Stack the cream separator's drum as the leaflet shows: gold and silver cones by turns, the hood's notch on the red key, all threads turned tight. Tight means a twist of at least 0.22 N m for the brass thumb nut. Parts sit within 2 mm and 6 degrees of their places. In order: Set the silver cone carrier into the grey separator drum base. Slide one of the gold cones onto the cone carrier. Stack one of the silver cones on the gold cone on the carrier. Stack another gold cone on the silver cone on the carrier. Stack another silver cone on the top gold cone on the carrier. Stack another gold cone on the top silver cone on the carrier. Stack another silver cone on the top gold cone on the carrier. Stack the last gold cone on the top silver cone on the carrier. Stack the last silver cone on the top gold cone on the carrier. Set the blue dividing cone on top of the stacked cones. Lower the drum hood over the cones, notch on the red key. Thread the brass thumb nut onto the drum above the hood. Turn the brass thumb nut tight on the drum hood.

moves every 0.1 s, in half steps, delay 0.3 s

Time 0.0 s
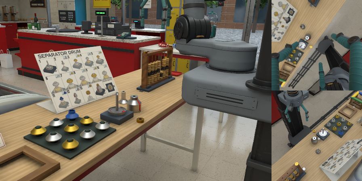C518 R522516531500600505572497569128e543443472

hold
R497506503
R489516506
R478532513500490500500
R465548518500474500500
R462554519500454500500
R467546517500434500500
R474538516499424502500
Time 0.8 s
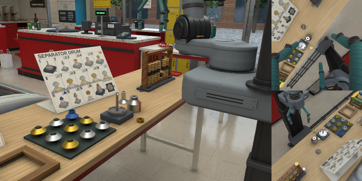C518 R517524534500600504562497578128e540444476

R477536514499424502460
R475536514499424502460
R475534514500424500460
R475534514500424500460
R475534514499424502460
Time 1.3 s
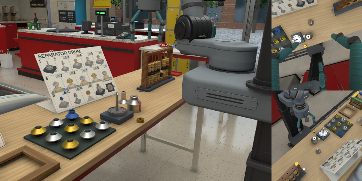C518 R509535538498600502496498600119e537446485

R475534514501424503460
R477534514502424501460
R476536512500424500461
R476536512500424500500
R477536514500422500500
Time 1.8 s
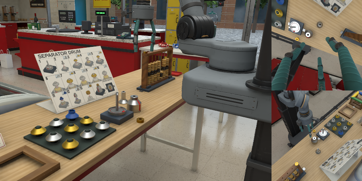C518 R503544542497600500435498576080e533450494

R478536513500422500500
R478536513501424503500
R478536513501424503500
R480536513502424501500
R478538513502424501500
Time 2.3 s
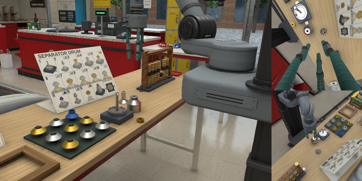C518 R496555546499600498400499505050e528456502

R480538513502424501500
R480538511500422500500
R480538511502422501500
R483540510502424501500
R481546510501426503500
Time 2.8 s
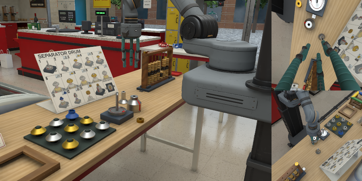C518 R491565549500600499419499442050e522463509

R478556513501428503500
R480566511502448501500
R484572508500474500500
R490562504
R497540503
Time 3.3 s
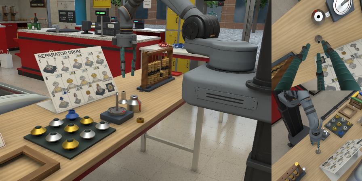C518 R485579552500600500471500404050e517473514

R502518501
hold
hold
hold
hold
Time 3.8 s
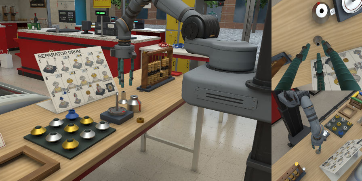C518 R484589552500600500474500403050e514479517

R494506498500498500500
R491514496500494500500
R491530496502488501500
R496546499502486501500
R500550500500490500500
R499546502
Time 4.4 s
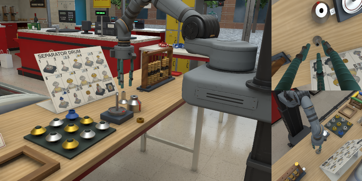C518 R483592552500600500478500402050e513481518

R499532502
R500518500
hold
hold
hold
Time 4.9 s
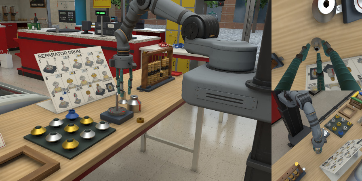C518 R483603552500600500483500401050e510488520

R500502500500500500462
hold
hold
hold
hold
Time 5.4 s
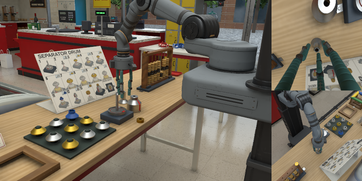C518 R483603552500600500483500401040e510488520

hold
hold
hold
R500490500
R500474500
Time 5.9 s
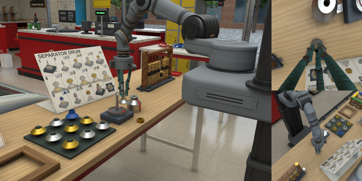C518 R483603552500600500483500401020e510488520

R500450500
R501428498
R500410494500506500500
R498404484498514499500
R496410462498520499500
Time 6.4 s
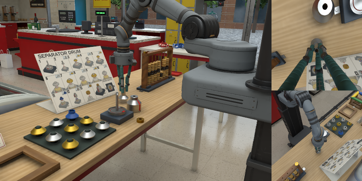C518 R483590552500600501482501402020e513481517

R494422439499526497500
R493444417501528498500
R491466404498526499500e507452440
R490484397498526499500e504462443
R492494397498526499500
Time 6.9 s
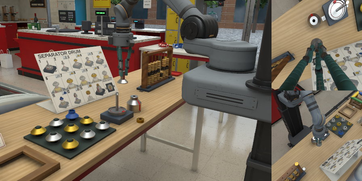C518 R482571539500600501463501407020e517463504

R491498395498518499500
R490500397498510499500
R491502410
R494504429
R497506454498500499500
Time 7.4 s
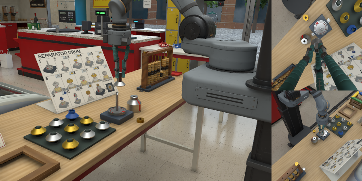C518 R479568508500600501446500416020e516454488

R498508478
R499504491
hold
R500500500
hold
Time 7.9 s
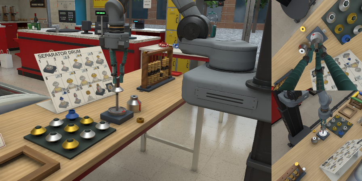C518 R478570499500600500446500416020e514453482

hold
R499506502
R497512501
R497516501
R500520500
R502530501
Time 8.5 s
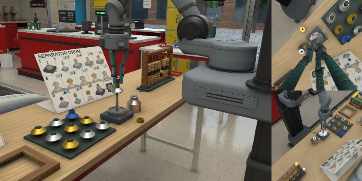C518 R478571500500600500446500416020e513454483

R500542500
R500556500
R500564500
R500560500
R500548500
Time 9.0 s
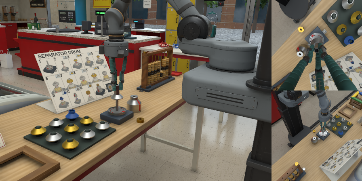C518 R478582500500600500446500416020e507459486

R500530500
R500516500
R500506500
hold
hold
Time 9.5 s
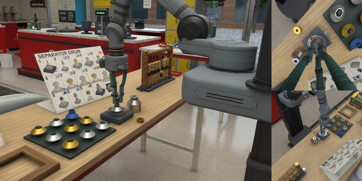C518 R478593500500600500446500416020e500466489

hold
hold
R500500500500500500512
hold
hold
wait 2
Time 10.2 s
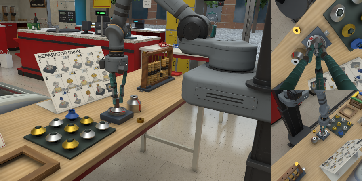C518 R478594500500600500446500416025e500466489

hold
R500494500500500500537
R500486500
R499470497
R497450497
R486442488500502500500
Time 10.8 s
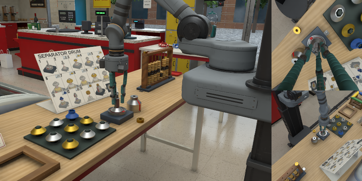C518 R478592500500600500446500416039e501465488

R466450473500506500500
R444466458501508498500
R429484446501510498500
R423500441500512500500
R423510441500512500500
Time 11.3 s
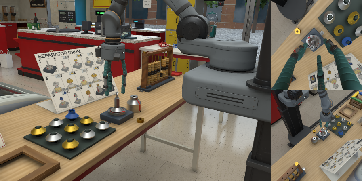C518 R471579494500600500443500418069e504459481

R431528446500512500500
R441552454499510502500
R457564468499508502500
R477564482
R491552494
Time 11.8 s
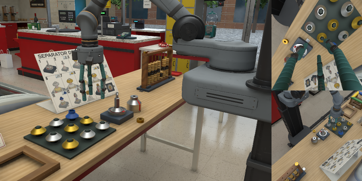C518 R451585479501600500434501424069e489467470

R498532499
R499516502
hold
hold
hold
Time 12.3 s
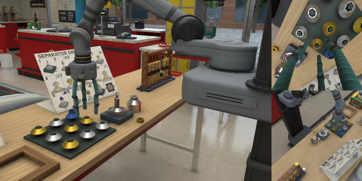C518 R448597476500600500433500426069e482475469

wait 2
R500510500
R500520500500502500500
R500534500
R499540502500502500500
R501534503
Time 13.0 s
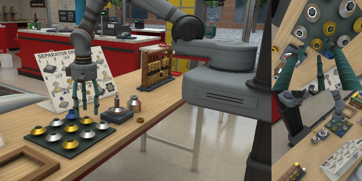C518 R448598477500600500433500426069e481477470

R499520502502500501478
R500508500
R501504498
hold
hold
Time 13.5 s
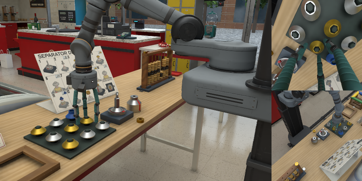C518 R448606477500600500432501427068e478482470

hold
hold
hold
R500488500
R500472500
R502450501
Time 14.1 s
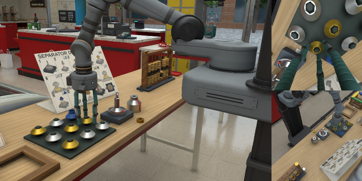C518 R448607477500600501432501427053e478482470

R503428503498498499500
R514412512498488499500
R530410523500476500500
R551426538500470500500
R568448551499468497500
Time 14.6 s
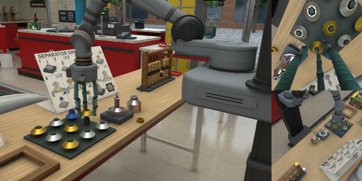C518 R448593477500600500434500425053e485471470

R579472560499466497500
R582492563499466497500
R577510559499476497500
R568522551501486498500
R543540532
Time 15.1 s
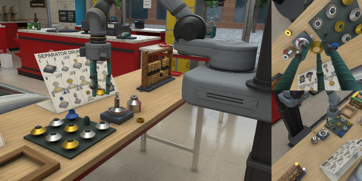C518 R465578490499600500458500409053e503459479

R520550515
R507542505
R502526501500500500500
R500512500
hold
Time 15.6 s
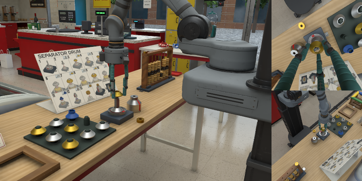C518 R478588500500600500467500406053e503463487

hold
hold
hold
R500506500
R500512500
R500520500
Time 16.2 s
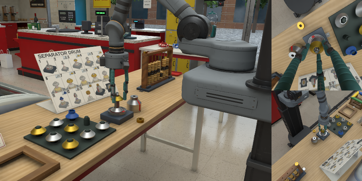C518 R478590500500600500467500406053e502464488

R500526500500498500500
R500534500
R500538500
R500528500
R500516500500500500510
